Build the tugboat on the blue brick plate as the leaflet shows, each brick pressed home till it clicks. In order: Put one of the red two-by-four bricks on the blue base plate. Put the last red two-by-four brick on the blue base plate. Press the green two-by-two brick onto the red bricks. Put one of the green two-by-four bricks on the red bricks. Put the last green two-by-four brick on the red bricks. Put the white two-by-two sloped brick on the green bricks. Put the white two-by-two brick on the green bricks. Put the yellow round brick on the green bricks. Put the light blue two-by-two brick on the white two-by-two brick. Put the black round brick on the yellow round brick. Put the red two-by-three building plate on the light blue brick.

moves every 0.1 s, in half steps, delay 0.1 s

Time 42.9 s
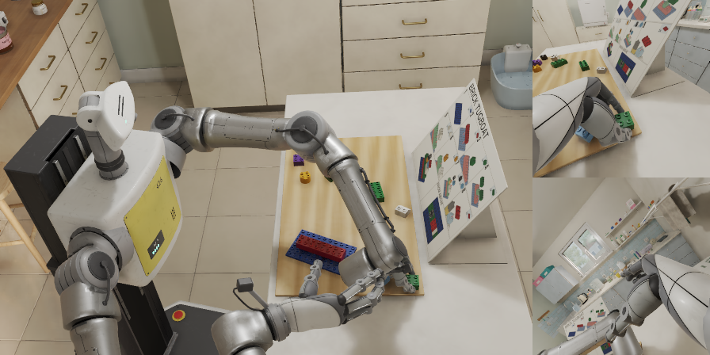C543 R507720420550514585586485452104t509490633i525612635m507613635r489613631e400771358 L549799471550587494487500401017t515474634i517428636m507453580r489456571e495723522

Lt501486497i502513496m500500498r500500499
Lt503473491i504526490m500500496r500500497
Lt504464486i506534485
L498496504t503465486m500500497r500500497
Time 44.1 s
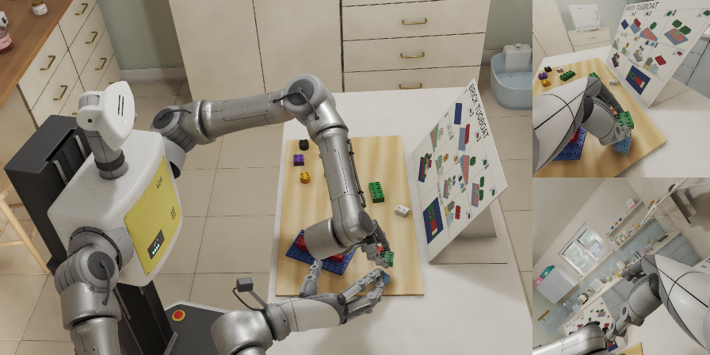C543 R507720420550514585586485452104t509490633i525612635m507613635r489613631e400771358 L532785481550586487475500403013t515471634i516430635m507453570r489455561e495707535

L411488551501514502500t503465486m500499499r500498499
L410492553501514502500t503465486
L410500553502514503500t503465486
L411508551501514502500t503465486
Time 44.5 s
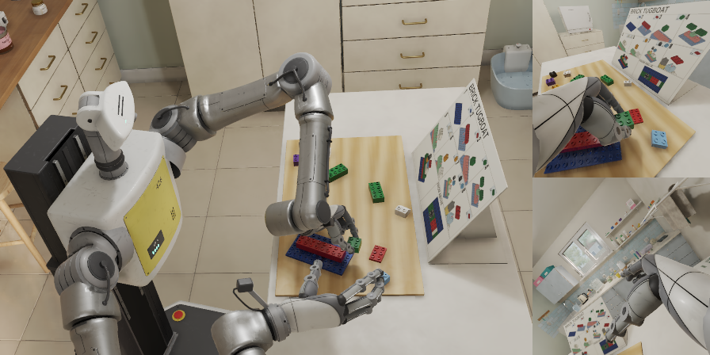C543 R507720420550514585586485452104t509490633i525612635m507613635r489613631e400772358 L514782491548586482465500407014t515471634i516430635m507452568r489453560e494699545

L417518550503514500500t503465486
L425526544503514500500t503465486
L449534532501510502500t503465486
L473534517t503465486
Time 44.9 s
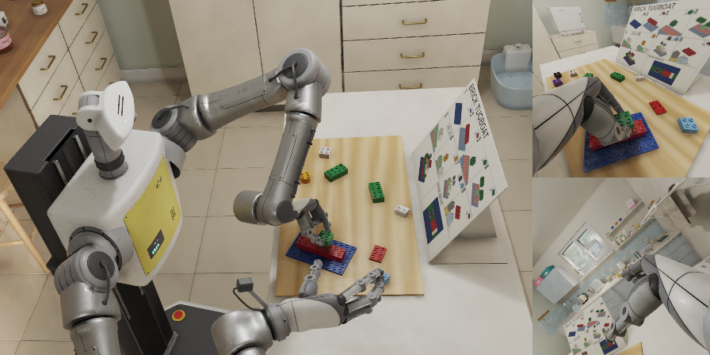C543 R507720420550514585586485452104t509490633i525612635m507613635r489613631e400772358 L499786499546586478456501410014t515471634i516430635m507452568r489453560e494698548

L490522507t503465486
L495508504501500502500t503465486
Lt502465486
Lt502465486
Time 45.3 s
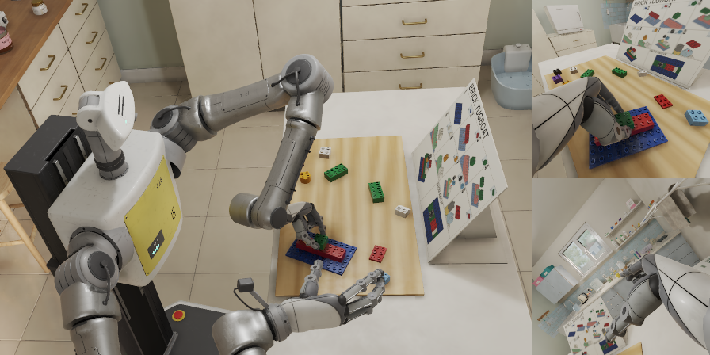C543 R507721420550514585586485452104t509490633i525612635m507613635r489613631e400772358 L496791501545586478454501411014t515471634i516430635m507452568r489453560e495701547

Lt502465486
Lt502465486
L501502502501500502500t502465486
L501504502504498505500t502465486
L500506503504498505500t502465486
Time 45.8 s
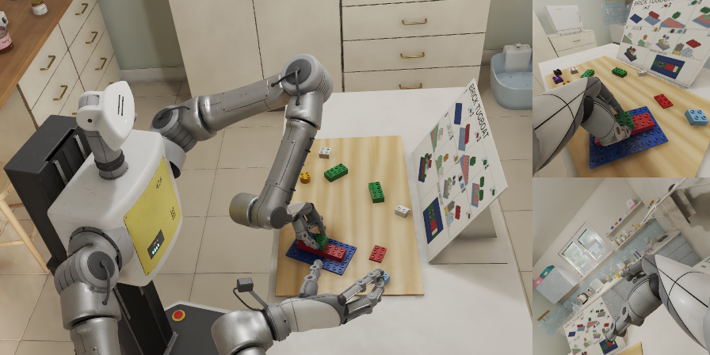C543 R507720420550514585586485452104t509490633i525612635m507613635r489613631e400771358 L496791501545587478454501411014t515471634i516430635m507452568r489453560e495701547

L500506503t502465486
Lt502465486
L495500504t502465486
Lt502465486
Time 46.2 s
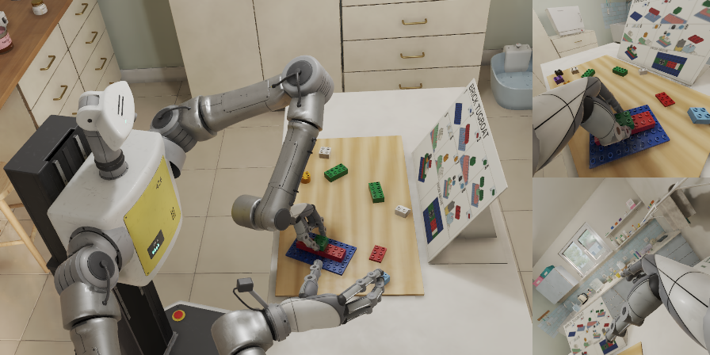C543 R507720420550514585586485452104t509490633i525612635m507613635r489613631e400771358 L496792501543588480454502411014t515471634i516430635m507452568r489453560e495702546

L497500500t502465486
L499500498t502465486
L502500499t501465486
L503500500t501465486
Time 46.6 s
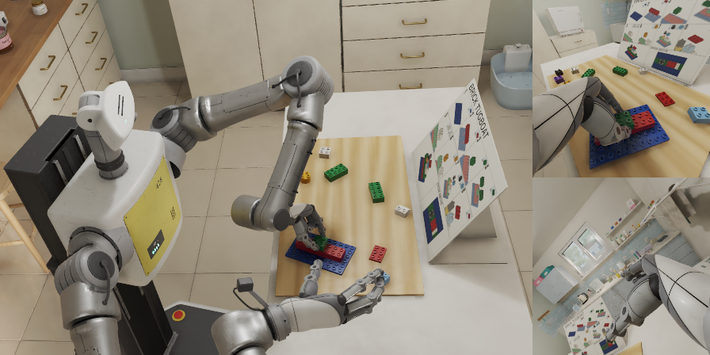C543 R507720420550514585586485452104t509490633i525612635m507613635r489613631e400771358 L495792501543588480454502411014t515470634i516430635m507452568r489453560e495702546

L505500504t501465486
L502500506t501465486
L499500508t501465486
L497502507t501465486
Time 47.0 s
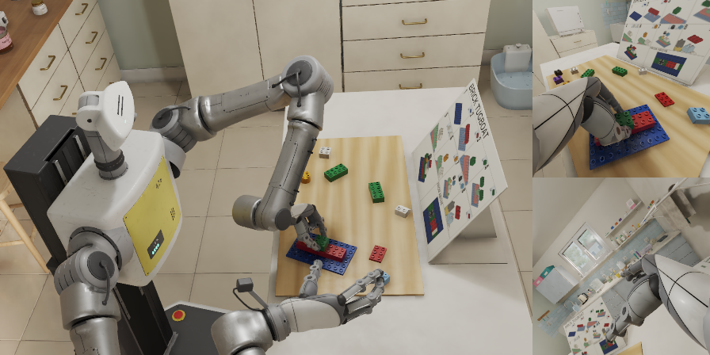C543 R507720420550514585586485452104t509490633i525612635m507613635r489613631e400772358 L496792501543588480454502411014t515471634i516430635m507452568r489453560e495702547

L497508502t501465486
L497514500t501465486
L497520500t501465486
L498518501500500503500t501466486
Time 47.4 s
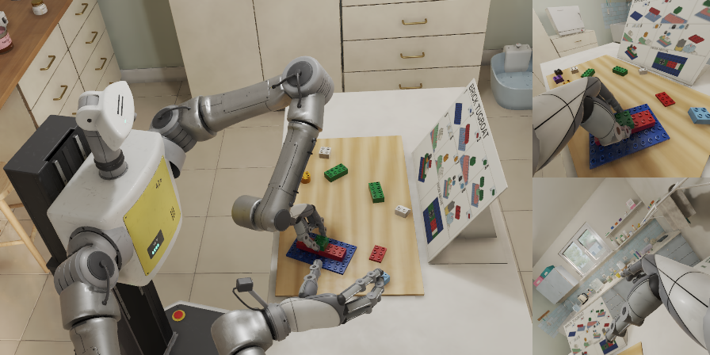C543 R507720420550514585586485452104t509490633i525612635m507613635r489613631e400771358 L496793501543588480454502411014t515470634i516430635m507452568r489453560e495703546

Lt504465486
L498516501t504466486
Lt504466486
Lt504466486
L498512501t501482495i503519494
L498506501t500500501i500501500
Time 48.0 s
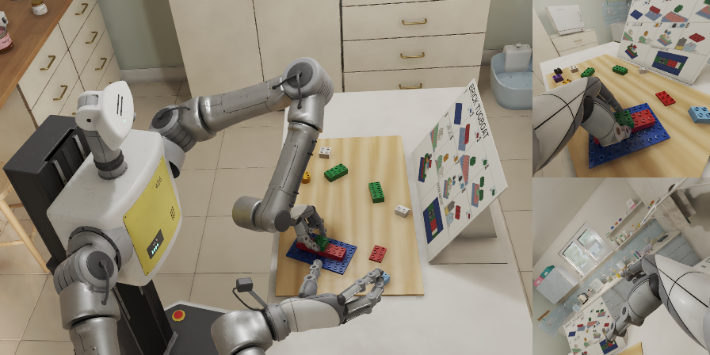C543 R507720420550514585586485452104t509490633i525612635m507613635r489613631e400772358 L496793501543588480455502411013t515470633i516429635m507452568r489453560e496703546

L498502501t500501500i500499500
L498500501
L497496502t500500499
L497494502t500501500i500500499
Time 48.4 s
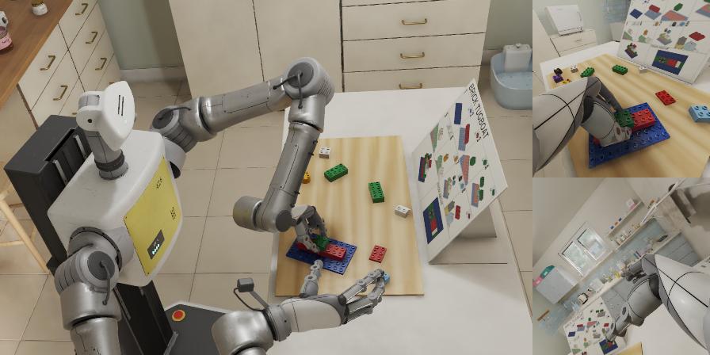C543 R507721420550514585586485452104t509490633i525612635m507613635r489613631e400772358 L496794501542588480454501411017t515472634i516426635m507452568r489453560e496703547

L498482504t499504500i500496500m500500501r500500501
L500460503t498508500i500491500m500501506r500502505
L509450516500506500500t498510500i500489500r500501505e485458538
L524452540500518500500i500493500m500500507r500501506
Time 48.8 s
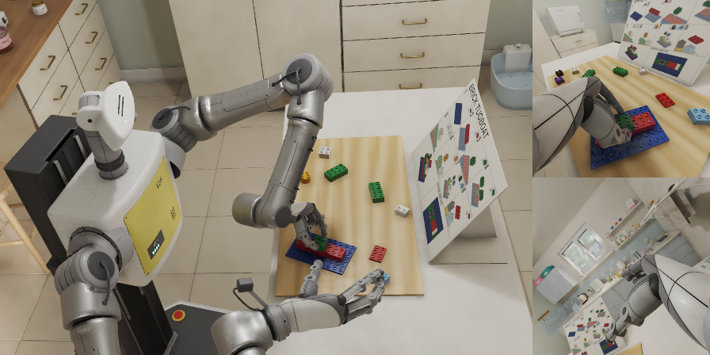C543 R507720420550514585586485452104t509490633i525612635m507613635r489613631e400771358 L496789501542588480455501411023t514477634i516422635m507452570r489454562e495700548

L540464562499528498500m500500506r500501505
L550478577497534500500m500500505r500502505
L554488582497538500500
L552492583499538498500r500501502
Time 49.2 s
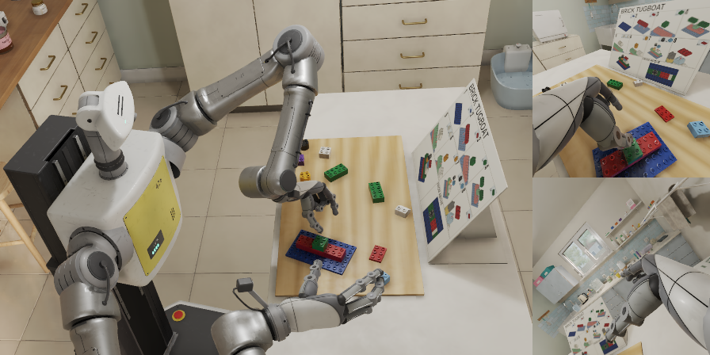C543 R507720420550514585586485452104t509490633i525612635m507613635r489613631e400771358 L503782512538588472439501421034t513484634i516415635m507453579r489456569e490693571

L552496583499538498500e435512660
L554502582499538498500e423518654
L554504582499538498500e417528641
L557508582499538498500e413536626
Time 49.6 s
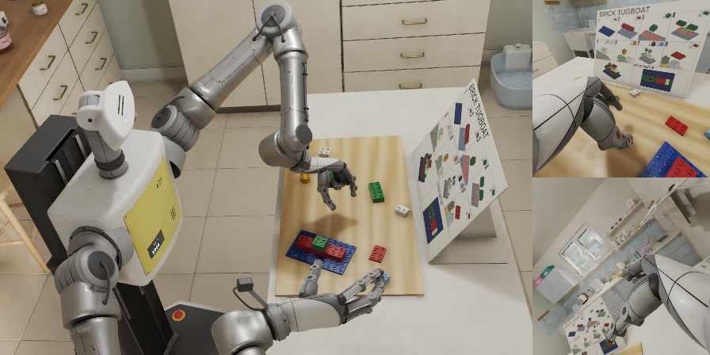C543 R507720420550514585586485452104t509490633i525612635m507613635r489613631e400772358 L515782528529588461419500441034t513484634i516415635m507453580r489457571e477694605

L557510582497538500500e413538609
L556514581497538500500
L554516579497538500500
L553520578498538501500
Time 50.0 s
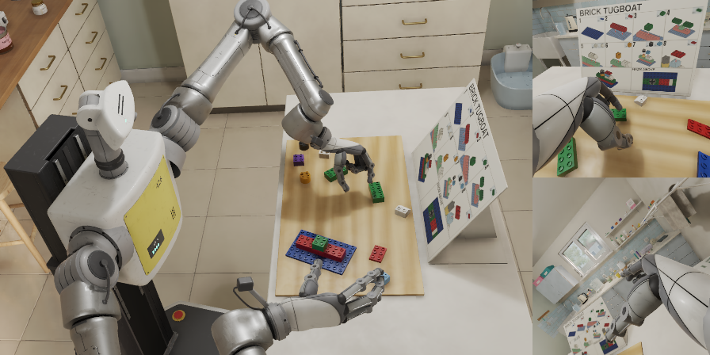C543 R507720420550514585586485452104t509490633i525612635m507613635r489613631e400772358 L526784544517587454406500465034t513484634i516415635m507453580r489457571e460702628

L549518571497534500500
L541514557496526498500e484528522
L528508539498516497500
L514502519
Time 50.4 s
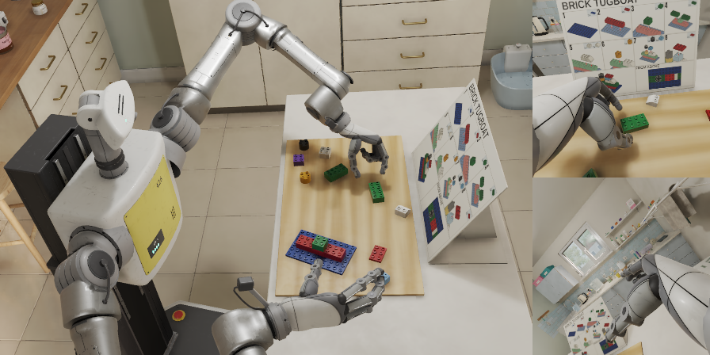C543 R507720420550514585586485452104t509490633i525612635m507613635r489613631e400772358 L535788558505587451401499489034t513484634i516415635m507453580r489457571e452707636

hold
L499498498
hold
hold
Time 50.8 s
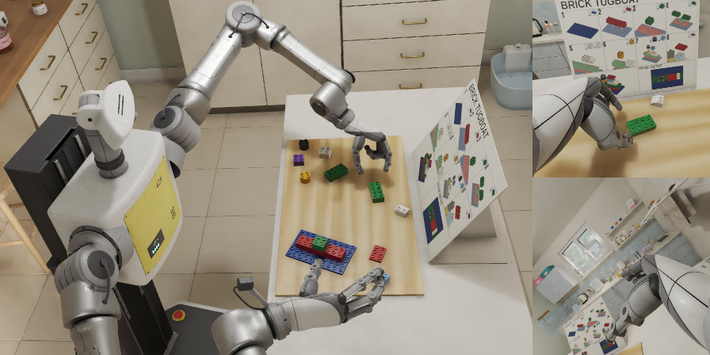C543 R507720420550514585586485452104t509490633i525612635m507613635r489613631e400772358 L537788560504587451400500492034t513484634i516415635m507453580r489457571e452709637

hold
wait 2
L498518480t500498500i500503500
L500538463497500500500t500496500i500505500
L501546460i500505500
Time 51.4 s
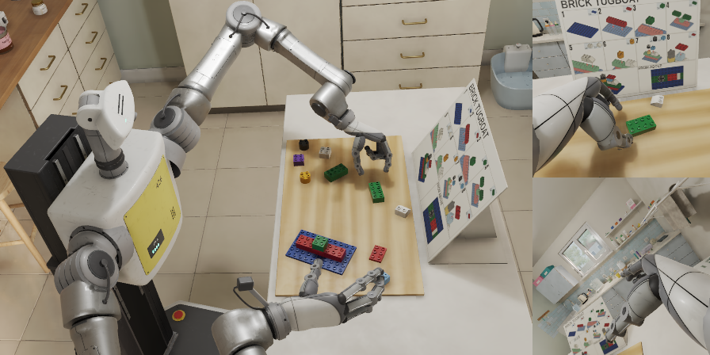C543 R507720420550514585586485452104t509490633i525612635m507613635r489613631e400772358 L537790559504587450400500492033t513484634i516416635m507453580r489457571e453709636

L501540467500500500500t500497500i500505500
L499526481t500497500i500505500
L497512492t500497500i500505500
Lt500497500i500505500
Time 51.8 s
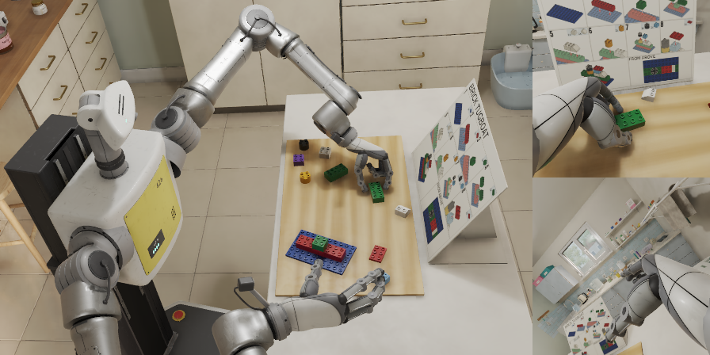C543 R508721420550514585586485452104t509490633i525612635m507613635r489613631e400771358 L538798552504586450400500492027t514480634i516422635m507453580r489457571e461710631

Lt501496500i500505500
Lt501496500i500505500
Lt500496500i500505500
R497498500 Lt500496500i500505500
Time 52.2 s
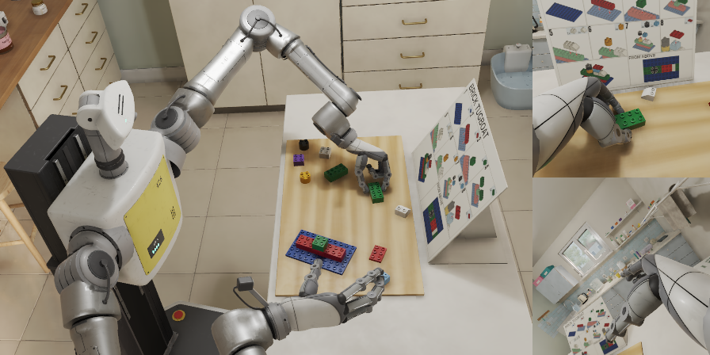C543 R507720420550514585586485452104t509490633i525612635m507613635r489613631e400772358 L538799552504586450400500492019t514476634i516428635m507453580r489457571e462710631

Lt500494499i501507498
Lt502480495i504520493m500500497r500500497
Lt503467488i506531486
L496496498t504464487i506533485m500500497r500500497
